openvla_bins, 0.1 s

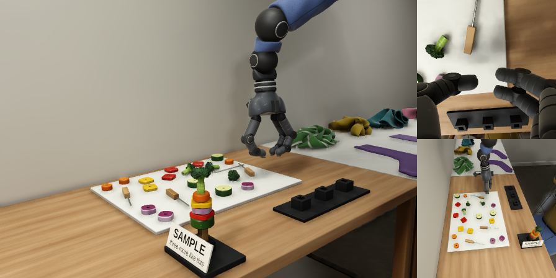R 171 47 1052, 7 99 9, 90 -10 43, 24, tips 0 -24 159, 15 22 160, -15 22 160. Camera 349, -4 -98 -21

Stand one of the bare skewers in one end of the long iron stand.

120 124 135 128 130 128 39 128 128 128 128 128 128 128 128 128
